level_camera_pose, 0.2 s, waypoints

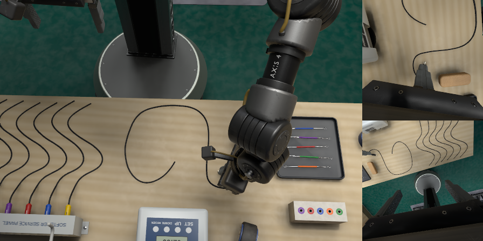R -214 524 408, 0 100 0, -100 0 9, 110. L 91 833 207, -24 96 11, 42 0 91, 0. Camera 1694, -1 93 38, 100 1 0
R446631352500600500400500509110 L523708302476596511542500591000

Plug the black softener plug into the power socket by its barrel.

L523712302476596511542500591000
